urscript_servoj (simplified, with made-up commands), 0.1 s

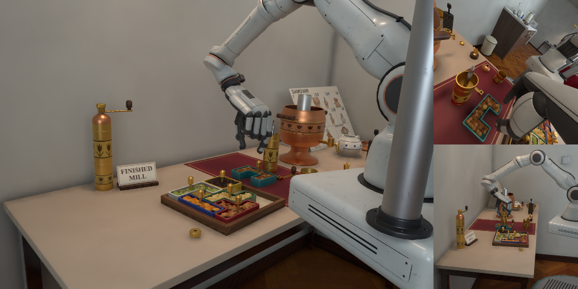R joints -12 45 79 -46 112 129, 582 56 123, 0 1 -100, -87 -49 -1, 25, tips 21 34 176, 22 100 178, 9 62 105, -14 57 94, -30 56 84. Torso joints 464. Camera -392 597 407, 89 -38 -25, -38 -92 4
servoj([-0.2148, 0.7784, 1.3740, -0.8092, 1.9615, 2.2530])
rq_move(208)
set_thumb([0.021, 0.034, 0.176])
set_index([0.022, 0.100, 0.178])
set_middle([0.009, 0.062, 0.105])
set_ring([-0.014, 0.057, 0.094])
set_little([-0.030, 0.056, 0.084])
set_torso([0.464])

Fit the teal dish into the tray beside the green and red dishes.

servoj([-0.1604, 0.8322, 1.3442, -0.8224, 1.9155, 2.2296])
set_index([0.022, 0.099, 0.178])
